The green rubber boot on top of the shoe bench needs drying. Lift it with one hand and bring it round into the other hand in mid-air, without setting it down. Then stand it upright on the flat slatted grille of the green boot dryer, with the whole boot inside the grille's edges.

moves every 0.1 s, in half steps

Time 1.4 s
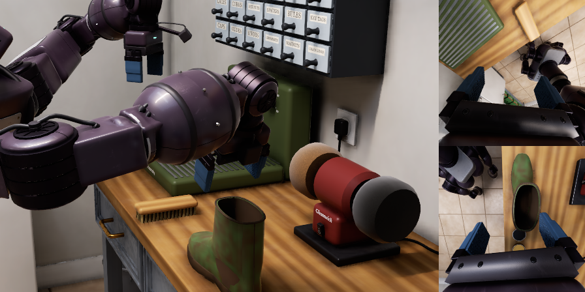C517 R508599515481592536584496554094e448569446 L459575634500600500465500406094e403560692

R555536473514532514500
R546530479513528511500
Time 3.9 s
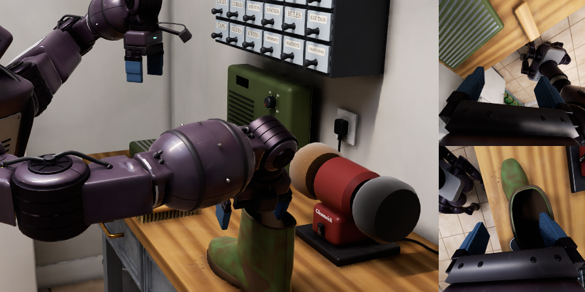C517 R517616517485587547593496536094e450581450 L459575634500600500465500406094e403560692

R503520493500492504500
R503520491500490504500
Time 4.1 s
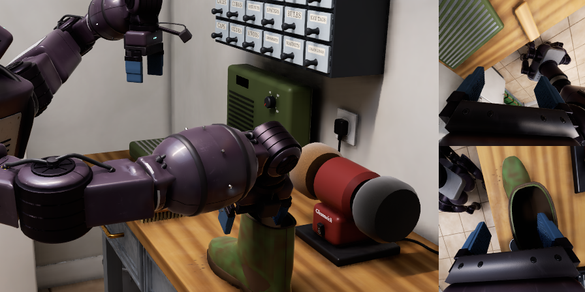C517 R517618516482587546592498539080e450582451 L459576634500600500465500406094e403560692

R503522491500490506470
R504522489499494504500
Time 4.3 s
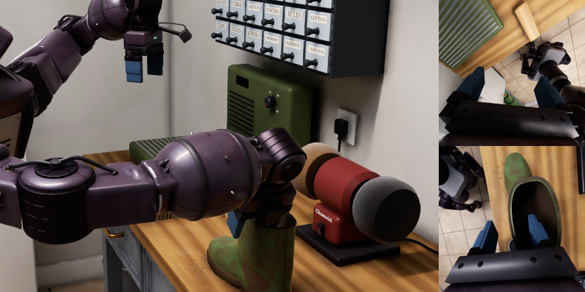C517 R518620515479586546591500542051e451583453 L459575634500600500465500406094e403560692

R504520489499496502500
R504512489
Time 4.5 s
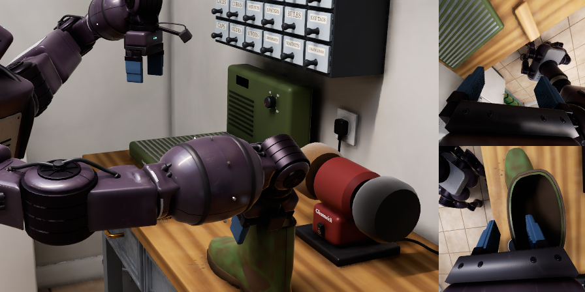C517 R518623514477586545590501544050e451584454 L459576634500600500465500406094e403560692

R502508494
hold
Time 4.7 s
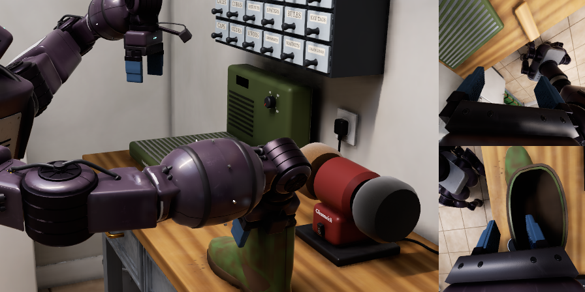C517 R518623513477586545590501544050e451584454 L459575634500600500465500406094e403560692

hold
hold
R500500500500500500460
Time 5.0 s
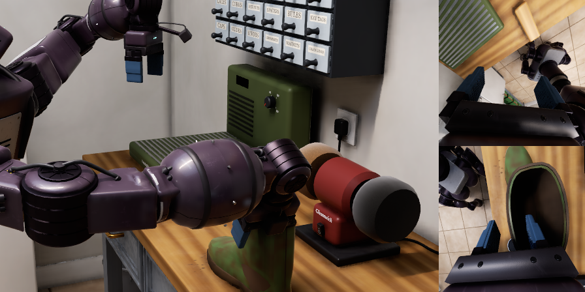C517 R518624513477586545590501544050e451585454 L459575634500600500465500406094e403560692

R502500501500500500460
R500500500500500500460
R500500500
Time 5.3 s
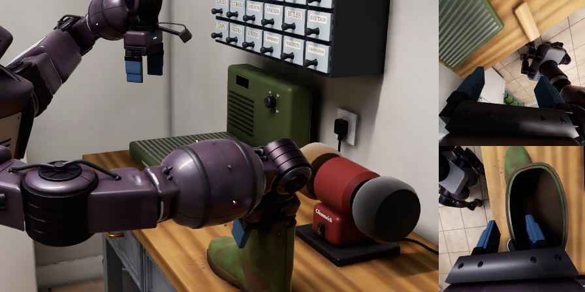C517 R518624513477586545590501544045e451584454 L459576634500600500465500406094e403560692

R500502500500500500460
R500502500500500500470
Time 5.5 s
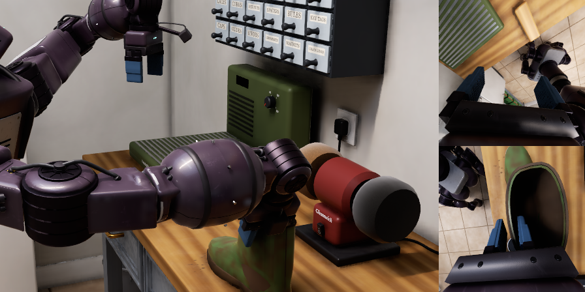C517 R519624513477586545590501544016e451585454 L459575634500600500465500406094e403560692

R500500500
hold
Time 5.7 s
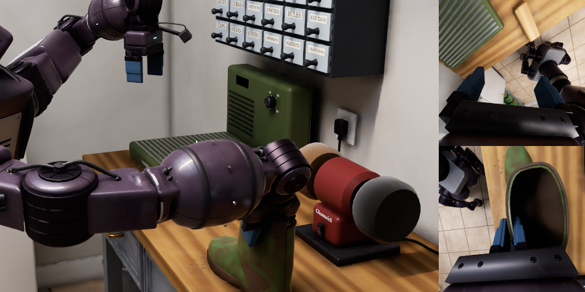C517 R518624513477586545590501544010e451585454 L459576634500600500465500406094e403560692

hold
hold
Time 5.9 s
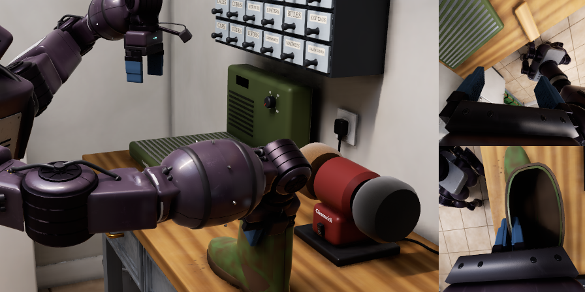C517 R519624513477586545590500544005e451585454 L459576634500600500465500406094e403560692

hold
hold
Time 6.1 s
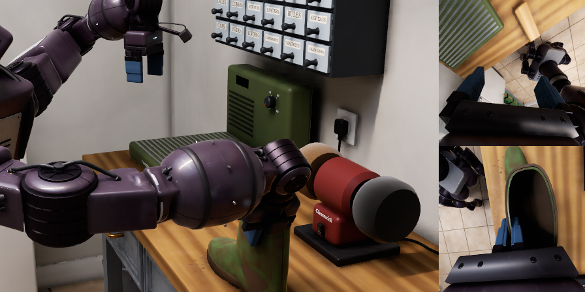C517 R519624513478586545590500544004e451585454 L459576634500600500465500406094e403560692

R500490500 L507502494497504497500
R499476502 L518504485494508493500
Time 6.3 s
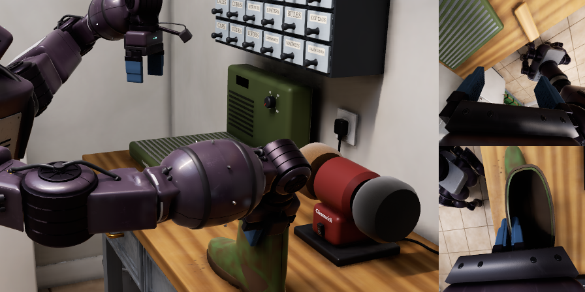C517 R519624513477586545590501544005e451584454 L459576633500600500465500406094e403560692

R497454507 L531506473490514488500
R496438518 L541510464485522484500e532518499
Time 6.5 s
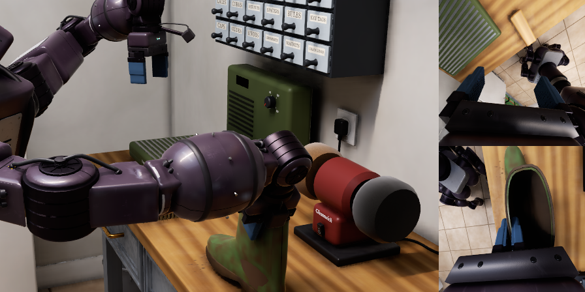C517 R518619513477587543590502544005e451582454 L463576630505600495459498409094e405561692

R493434536504502500500 L548512458482526480500e534522500
R490440556 L553512456480526480500
